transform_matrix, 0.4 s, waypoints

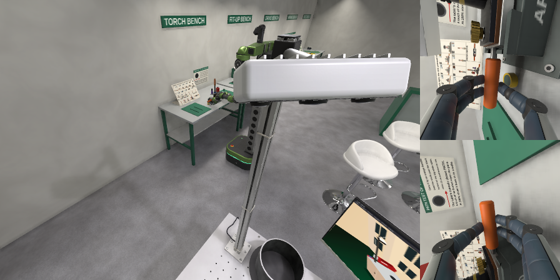R 600 -123 841, 92 -6 -40, -40 2 -92, 17, tips 0 -18 144, 12 16 146, -12 17 146. L 600 138 840, 94 -6 -34, -34 2 -94, 17, tips 0 19 145, 12 -15 145, -12 -14 145. Base. Camera -917 1911 1866, 52 -62 -59, -76 -65 1
right matrix: -0.061 -0.397 0.916 0.600 -0.998 0.024 -0.056 -0.123 0.000 -0.918 -0.398 0.841; gripper: 0.017; thumb: 0.000 -0.018 0.144; index: 0.012 0.016 0.146; middle: -0.012 0.017 0.146
left matrix: -0.062 -0.338 0.939 0.600 -0.998 0.016 -0.060 0.138 0.005 -0.941 -0.338 0.840; gripper: 0.017; thumb: 0.000 0.019 0.145; index: 0.012 -0.015 0.145; middle: -0.012 -0.014 0.145
base: 0.000 0.000 0.000

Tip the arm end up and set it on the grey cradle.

right matrix: -0.061 -0.396 0.916 0.599 -0.998 0.027 -0.055 -0.123 -0.002 -0.918 -0.397 0.839; gripper: 0.002; thumb: 0.000 0.005 0.134; index: 0.012 -0.011 0.133; middle: -0.012 -0.013 0.129
left matrix: -0.062 -0.338 0.939 0.600 -0.998 0.017 -0.060 0.137 0.004 -0.941 -0.339 0.839; gripper: 0.002; thumb: 0.000 -0.012 0.128; index: 0.012 0.005 0.137; middle: -0.012 0.005 0.137
